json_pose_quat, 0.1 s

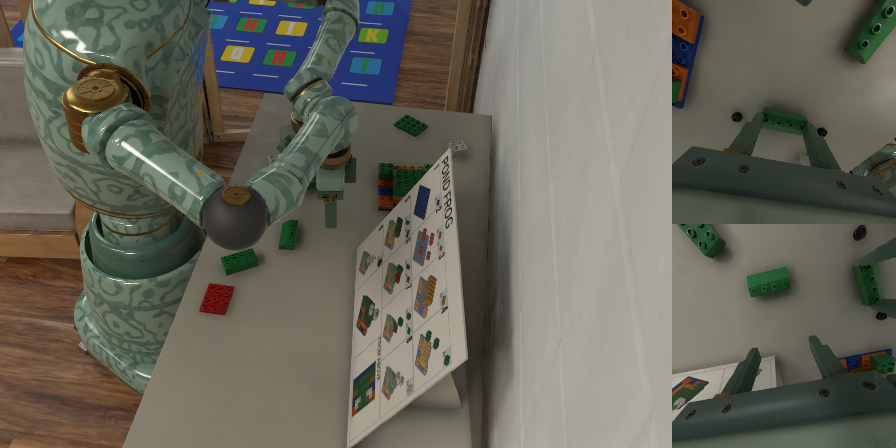R 471 -136 823, 1 0 -100, -12 99 0, 68. L 405 0 778, 1 0 -100, -92 -39 -1, 56. Base. Camera 633 -1115 1790, -11 69 -71, 99 16 0
{"right": {"position": [0.471, -0.136, 0.823], "rotation": [0.003, -0.059, 0.998, 0.001], "gripper": 0.068}, "left": {"position": [0.405, 0.000, 0.778], "rotation": [0.002, -0.834, 0.552, -0.002], "gripper": 0.056}, "base": [0.000, 0.000, 0.000]}

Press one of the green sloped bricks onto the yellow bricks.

{"right": {"position": [0.439, -0.173, 0.817], "rotation": [-0.001, -0.058, 0.998, -0.001]}, "left": {"position": [0.421, 0.005, 0.804], "rotation": [0.001, -0.826, 0.564, -0.002], "gripper": 0.046}}
